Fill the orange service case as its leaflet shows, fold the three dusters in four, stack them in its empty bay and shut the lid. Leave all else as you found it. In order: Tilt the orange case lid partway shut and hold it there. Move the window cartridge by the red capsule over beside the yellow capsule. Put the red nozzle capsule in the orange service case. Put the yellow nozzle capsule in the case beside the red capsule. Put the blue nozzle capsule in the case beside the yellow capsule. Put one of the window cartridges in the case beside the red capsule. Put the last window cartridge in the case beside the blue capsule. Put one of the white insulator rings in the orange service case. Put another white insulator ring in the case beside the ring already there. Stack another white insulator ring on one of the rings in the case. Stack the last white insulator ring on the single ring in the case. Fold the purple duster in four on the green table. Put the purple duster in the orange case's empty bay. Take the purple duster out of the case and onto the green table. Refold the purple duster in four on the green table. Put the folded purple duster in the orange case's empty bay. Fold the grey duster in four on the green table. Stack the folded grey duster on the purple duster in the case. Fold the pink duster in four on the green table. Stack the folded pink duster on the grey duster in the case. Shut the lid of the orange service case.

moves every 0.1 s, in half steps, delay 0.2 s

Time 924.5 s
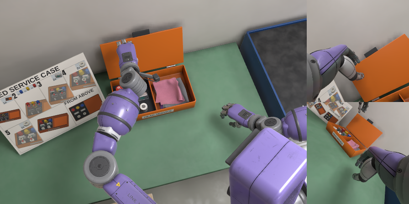C566 R574801364483597519435474572027t515526624i521568625m504568625r487568622e668732337 L473751417487584553520554418037t515479625i521427626m504427625r488427622e465724299

L474526557
L481546553
L489542537
L495524518
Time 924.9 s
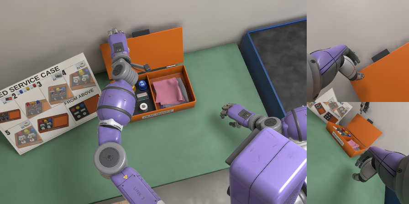C566 R574801364483597519435474572027t515526624i521568625m504568625r487568622e668732337 L467755429487581557519558421037t515479625i521427626m504427625r488427622e474728308

hold
hold
hold
L501510502
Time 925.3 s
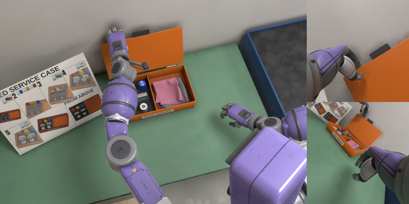C566 R574801364483597519435474572027t515526624i521568625m504568625r487568622e668732337 L467758431486581557519558421037t515479625i521427626m504427625r488427622e477730310

L501520502
L500524500e504510502
L500522500e503508500
L500522500e504512502
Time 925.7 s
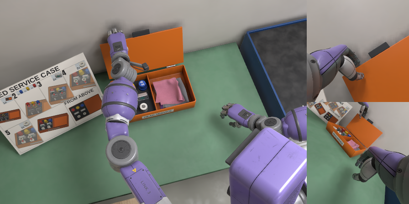C566 R574801364483597519435474572027t515526624i521568625m504568625r487568622e668732337 L467762431486581557519558421037t515479625i521427626m504427625r488427622e477732310

L500526500e504514502
hold
L500506500
hold
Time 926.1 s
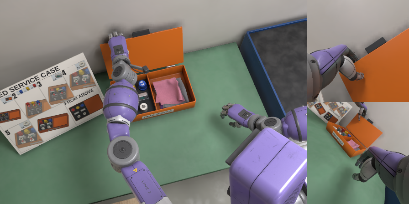C566 R574801364483597519435474572027t515526624i521568625m504568625r487568622e668732337 L467766431486581557519558421037t515479625i521427626m504427625r488427622e478733310

hold
L503498493t500493500i500506500m500505500r500505500
L506494484
L504492475i500502500m500505500r500505500
